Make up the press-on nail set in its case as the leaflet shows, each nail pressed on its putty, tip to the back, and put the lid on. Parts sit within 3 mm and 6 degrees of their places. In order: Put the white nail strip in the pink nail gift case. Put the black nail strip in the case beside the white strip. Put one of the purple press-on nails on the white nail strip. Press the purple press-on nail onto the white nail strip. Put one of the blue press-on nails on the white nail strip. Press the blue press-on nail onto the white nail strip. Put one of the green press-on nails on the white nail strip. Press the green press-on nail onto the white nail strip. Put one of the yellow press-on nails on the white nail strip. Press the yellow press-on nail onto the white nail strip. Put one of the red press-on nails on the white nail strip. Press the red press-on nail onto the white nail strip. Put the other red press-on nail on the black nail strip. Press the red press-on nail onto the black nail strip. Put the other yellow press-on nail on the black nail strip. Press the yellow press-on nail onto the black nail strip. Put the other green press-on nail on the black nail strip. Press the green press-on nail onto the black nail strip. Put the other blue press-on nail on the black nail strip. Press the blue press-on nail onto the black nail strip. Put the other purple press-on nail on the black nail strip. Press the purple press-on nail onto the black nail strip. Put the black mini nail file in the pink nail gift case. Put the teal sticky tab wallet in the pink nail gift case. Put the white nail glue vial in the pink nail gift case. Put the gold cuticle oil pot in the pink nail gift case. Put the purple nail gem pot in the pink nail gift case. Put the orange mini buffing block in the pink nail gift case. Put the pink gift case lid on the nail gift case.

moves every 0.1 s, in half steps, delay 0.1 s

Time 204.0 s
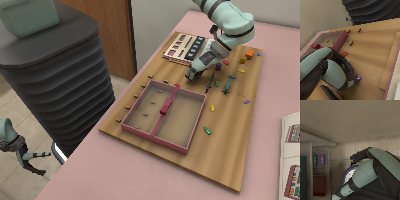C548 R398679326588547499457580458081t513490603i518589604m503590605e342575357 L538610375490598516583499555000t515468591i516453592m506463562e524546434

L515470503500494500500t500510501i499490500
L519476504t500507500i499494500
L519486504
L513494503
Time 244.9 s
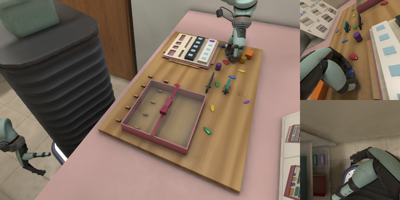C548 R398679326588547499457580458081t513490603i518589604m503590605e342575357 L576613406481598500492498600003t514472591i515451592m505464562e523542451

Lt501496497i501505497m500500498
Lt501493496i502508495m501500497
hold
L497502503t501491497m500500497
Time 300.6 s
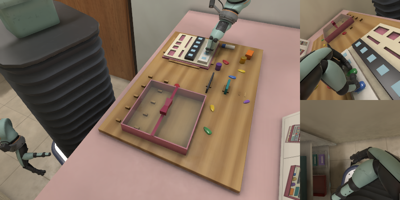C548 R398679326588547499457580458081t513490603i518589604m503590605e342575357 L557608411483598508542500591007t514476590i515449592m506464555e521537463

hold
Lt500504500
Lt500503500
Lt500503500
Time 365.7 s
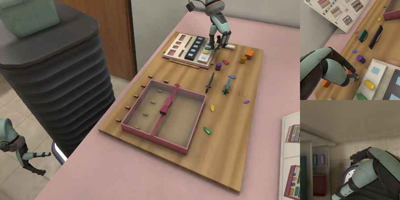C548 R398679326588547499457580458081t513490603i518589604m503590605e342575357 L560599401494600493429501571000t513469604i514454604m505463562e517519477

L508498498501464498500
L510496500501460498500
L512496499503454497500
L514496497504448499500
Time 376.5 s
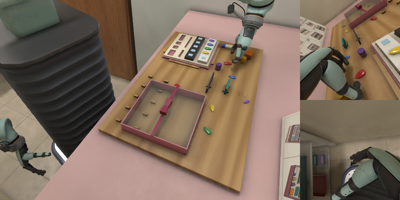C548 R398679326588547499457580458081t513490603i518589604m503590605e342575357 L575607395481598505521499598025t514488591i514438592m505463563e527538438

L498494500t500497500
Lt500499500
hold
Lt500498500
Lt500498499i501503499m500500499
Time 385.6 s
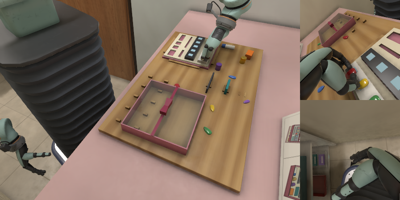C548 R398679326588547499457580458081t513490603i518589604m503590605e342575356 L550606397487598515547493588007t515475591i516449592m505462553e523535458

L490496500502504500500
hold
hold
hold
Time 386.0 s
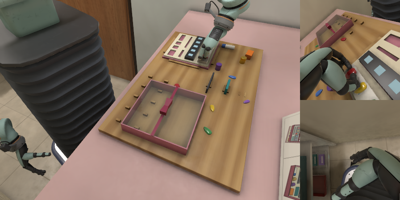C548 R398679326588547499457580458081t513490603i518589604m503590605e342575356 L549606398487598516549492587007t515475591i516449592m505462553e523534459

L498498499500498500500
hold
L498498499500496500500
L498498499500496500500
L498500500
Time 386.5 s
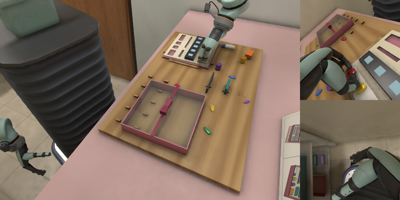C548 R398679326588547499457580458081t513490603i518589604m503590605e342575356 L549607397487598516546492588007t515475591i516449592m505462553e523534459

L500502500500498500500
hold
L498498499
hold
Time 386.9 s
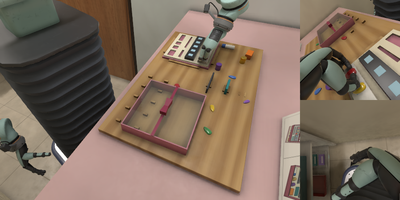C548 R398679326588547499457580458081t513490603i518589604m503590605e342575356 L549607397486598516546492589007t515475590i516449592m505462553e523535459

hold
Lt500497499i500503498
Lt500499500i500501500
Lt500501500i500499500
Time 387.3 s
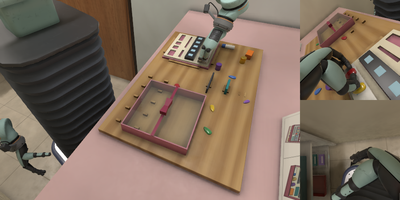C548 R398679326588547499457580458081t513490603i518589604m503590605e342575356 L549607397486598516545492589007t515475591i515450592m505462553e523535459

Li500498500
Lt500502500i500497500
Lt500503500i500497500
Lt499505500i499493500m500500501
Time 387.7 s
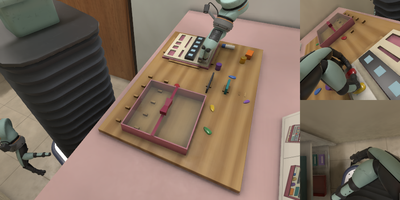C548 R398679326588547499457580458081t513490603i518589604m503590605e342575356 L549608397486598516545492589011t515478591i516447591m505462553e523535459

Lt500503500i499492500m500501504
Li498493500m500502506
Lm500501506
Lm500500505
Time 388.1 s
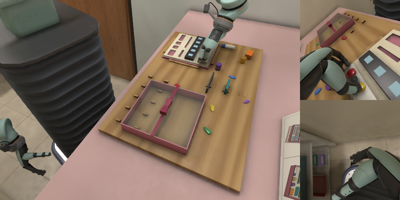C548 R398679326588547499457580458081t513490603i518589604m503590605e342575356 L549608397486598516545492589016t515480591i514440591m505464559e523535459

Lt499499500i500501500
Li500502500
Lm500500501
Li500502500
L498494500
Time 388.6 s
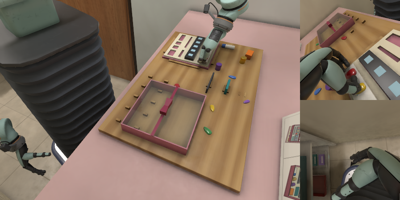C548 R398679326588547499457580458081t513490603i518589604m503590605e342575356 L549607397486598516546492589014t514479591i514441591m505463562e523535459

L500490500
L500480498
L499472496498500500500
L502478489494500501500
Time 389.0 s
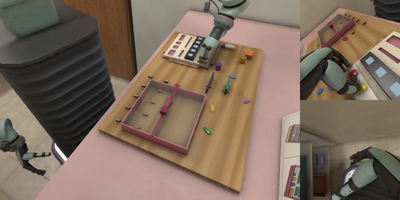C548 R398679326588547499457580458081t513490603i518589604m503590605e342575356 L549604397486598515545493589014t514479591i514442591m505463562e523533460

L506488480491500504500
L507494476489500507500
L505496476489500507500
L503496485493500504500
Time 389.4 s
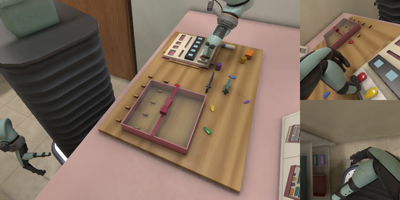C548 R398679326588547499457580458081t513490603i518589604m503590605e342575356 L550603392482598507546502589014t514479591i514442591m505463562e524535456

hold
hold
hold
L493502504
L487506507
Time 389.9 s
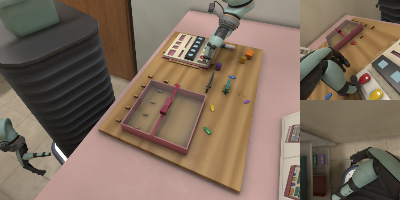C548 R398679326588547499457580458081t513490603i518589604m503590605e342575356 L550603392482598507546503589014t514479591i514442591m505463562e524536456

L484506510500500498500
L483506508
L489508505
L496508501
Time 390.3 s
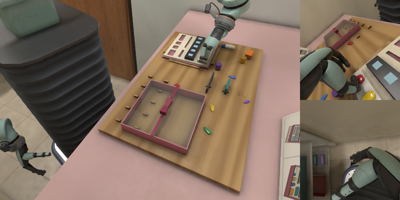C548 R398679326588547499457580458081t513490603i518589604m503590605e342575356 L547605393483598506546502589014t514479591i514442591m505463562e522537459

L500508498
L498508499t500501500
hold
hold
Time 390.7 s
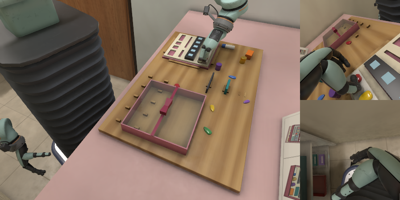C548 R398679326588547499457580458081t513490603i518589604m503590605e342575356 L547606394483598506546502589014t514479589i514442591m505463562e522537458

Lt500501502
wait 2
L498488499t499501503
L498472499
L498466500
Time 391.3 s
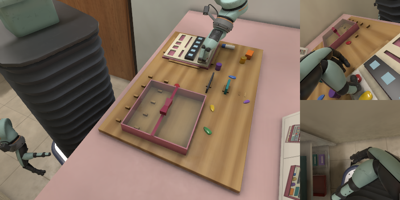C548 R398679326588547499457580458081t513490603i518589604m503590605e342575356 L547604393483598507546502589015t514480591i514442591m505463562e522536459

L498468500t500500499
L498478499
L498490499
hold
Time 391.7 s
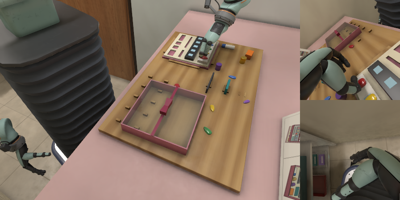C548 R398679326588547499457580458081t513490603i518589604m503590605e342575356 L547600393483598506546502589015t514480590i514442591m505463562e523534461

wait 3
Lt500502503i499497505
Lt501510511i498487512
Lt501521514i498476513
Lt501525510i500477507
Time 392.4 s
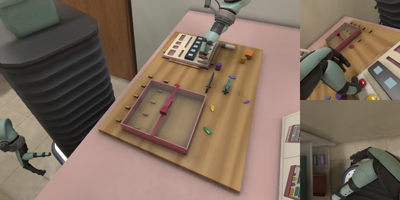C548 R398679326588547499457580458081t513490603i518589604m503590605e342575356 L547600394482598506546502589025t514486598i512433601m505463562e523534461

Lt499521502i501484499
Lt498511499
Lt498505499
hold
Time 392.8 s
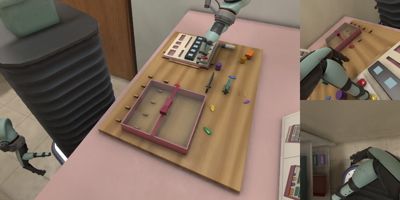C548 R398679326588547499457580458081t513490603i518589604m503590605e342575356 L547600394482598506546502589059t513510603i513415605m505463562e523534461

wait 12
L489492486499512496500t500491501i500505500
L477490470496526491500t500486501i500511500
L465492455493538487500t500486501i500510500
L456494444491546486500t500489500i500506499
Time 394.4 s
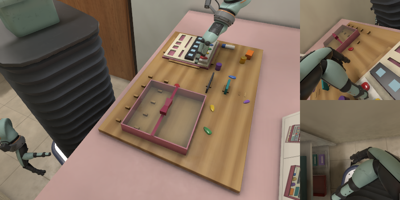C548 R398679326588547499457580458081t513490603i518589604m503590605e342575356 L544599389488599506557502582044t513500605i513424607m505463562e524535457

L453496439488552484500t500488500i500507499
L450496436484556485500t500488500i500510500
L450496436483558488500t500490500i500511500
L451498438483556490500t500491500i500512500e506516445
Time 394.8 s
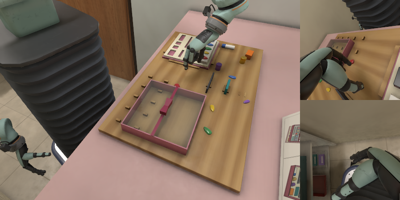C548 R398679326588547499457580458081t513490603i518589604m503590605e342575356 L534599376500600498585501553025t513486605i513434606m505463562e525539447

L456500444484552491500t500491500i500513500
L462504453484544493500t500490500i501512500
L474514467489530496500t500490500i501507500
L483518481494516499500t500496500i501504500
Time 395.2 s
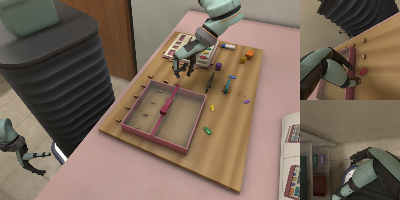C548 R398679326588547499457580458081t513490603i518589604m503590605e342575356 L525601363503599485599500517005t513474605i513449606m505463562e525543437

L492512492496508501500t500498499i500503499
Lt500498500i500501500
Lt500498500
hold
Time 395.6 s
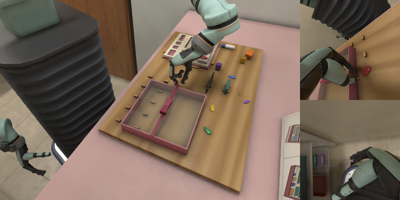C548 R398679326588547499457580458081t513490603i518589604m503590605e342575356 L524603362502599483599500513001t513471605i514451606m505463562e524545436

hold
hold
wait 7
L496504509500502498500
L495510515501504496500
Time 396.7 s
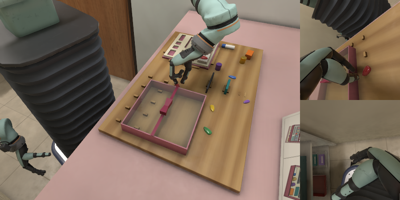C548 R398679326588547499457580458081t513490603i518589604m503590605e342575356 L524604363503599483599499512001t513470605i514451606m505463562e524545436

L495512515501506496500
L495514513499506496500
L496516509
L499516504
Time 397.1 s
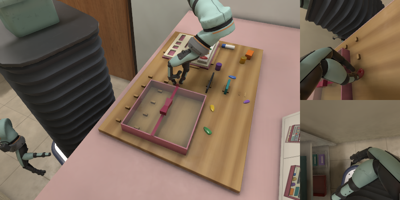C548 R398679326588547499457580458081t513490603i518589604m503590605e342575356 L524608365504598483600497509001t513470605i514451606m505463562e523546438

L499512502
L498508500
hold
Li500501500
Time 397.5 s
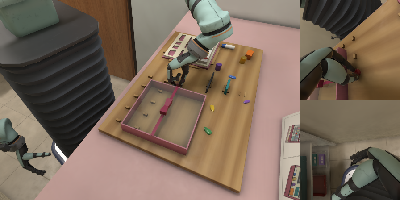C548 R398679326588547499457580458081t513490603i518589604m503590605e342575356 L523609366504598483600497509001t513470605i514451606m505463562e522547438

hold
hold
L501502504500496500500
L502504508500494500500t500500499
L503504512500490500500i500500499
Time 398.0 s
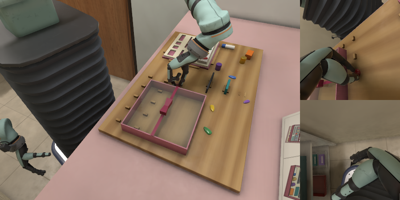C548 R398679326588547499457580458081t513490603i518589604m503590605e342575356 L524609366504598483599498512001t512470605i513451606m505463562e522547439

L504502516502486500500
L506502519502484500500
L506502519500484500500i500501499
L505502519500482500500t501495499i501506498m500500499
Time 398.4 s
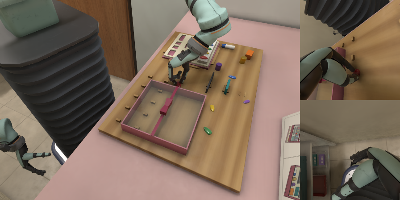C548 R398679326588547499457580458081t513490603i518589604m503590605e342575356 L525610369506598484597497523001t512471604i513451605m505463562e521547444

L507502521500482498500m500500497
L506500519500482500500t501495499i501506499
L505500519500482500500m500500497
L505500519500482500500
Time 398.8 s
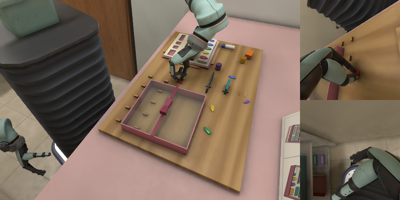C548 R398679326588547499457580458081t513490603i518589604m503590605e342575356 L526610373509598484593497536000t512469604i514453605m505463559e520546450

L506502519500482500500m500500498
L506502519500482500500t502496499
L505502519500482500500i501505499
L505502519500482500500m500500499
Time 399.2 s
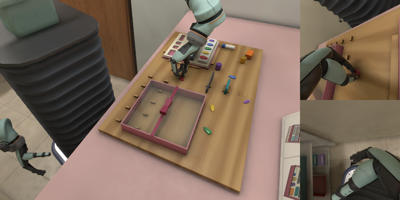C548 R398679326588547499457580458081t513490603i518589604m503590605e342575356 L527610378511598486587497549000t512468604i514453605m506463558e519545456

L506502519500482500500m500500498
L505502519500482500500t501497499i500503498
L504502516500484500500t501499500i500502499
L503502514502488501500t501500500i500501500m500500501
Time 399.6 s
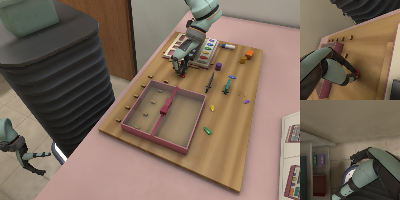C548 R398679326588547499457580458081t513490603i518589604m503590605e342575356 L528610381513598487580497560000t511468604i514453605m506463556e517544461

L502500510500492502500t501499500i500502500
L501498506500494500500t502498500
L502492501t501499500i500502499
L503480497t501500500i500500499m500500501
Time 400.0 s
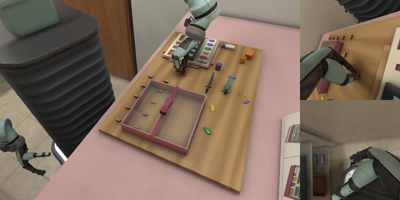C548 R398679326588547499457580458081t513490603i518589604m503590605e342575356 L529609382513598488578497562000t512468604i514454605m506463557e517543463

L504468493i500499500
L507468488t500502501i499496501m500500504
L509476486m500500504
L507486488m500501503
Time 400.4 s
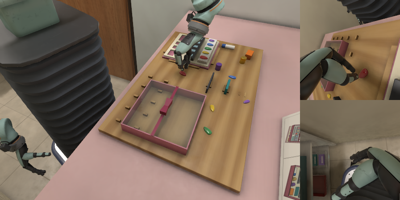C548 R398679326588547499457580458081t513490603i518589604m503590605e342575356 L531603380513598488578497562000t512470604i513452605m506463560e519541462

Lm500500502
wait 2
Lt501501500i500498501
Lt500510501i499488502
Lt500523502i499477502
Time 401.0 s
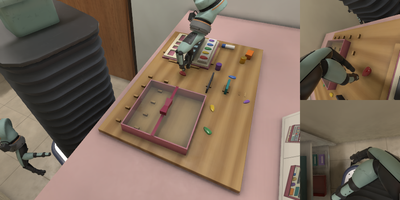C548 R398679326588547499457580458081t513490603i518589604m503590605e342575356 L531603379513598488578497562004t513472605i513447606m506463562e519541461

Lt500533500i499468499
Lt501528498i500473496
Lt501520496i501483496
hold
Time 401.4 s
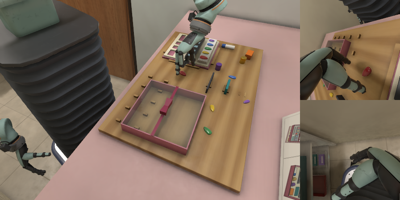C548 R398679326588547499457580458081t513490603i518589604m503590605e342575356 L531603379513598488578497562050t513503605i512417606m506463562e519541461

hold
hold
hold
hold
L498502500510504508500t500492500i500505500
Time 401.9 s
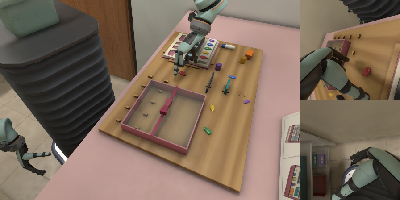C548 R398679326588547499457580458081t513490603i518589604m503590605e342575356 L531603379513598488578497562059t513510603i513413605m506463562e519541461

L500506500521508518500t500487497i500511494
L501508498528510524500t500483490i500511491
L501510498533512525500t500487488i500508488
L502508500527510520500t500490491i500508490
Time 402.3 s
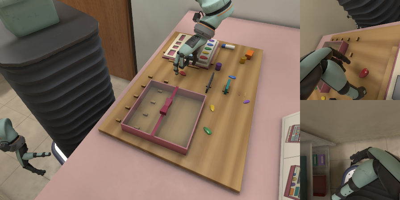C548 R398679326588547499457580458081t513490603i518589604m503590605e342575356 L531605380499600504582499557037t513494598i513427599m506463562e524541449

L500504500520508514500t500490495i500510494
L498500500512504507500t501490498i501510497
Lt501495499i501506499
Lt500498500i500505500
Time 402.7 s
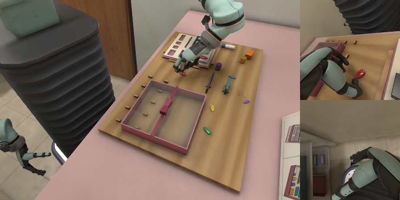C548 R398679326588547499457580458081t513490603i518589604m503590605e342575356 L531607380490598517585500553020t514483591i514438591m506463562e525541443

Li500503500
hold
Lt500499500
Lt500499499i500503499
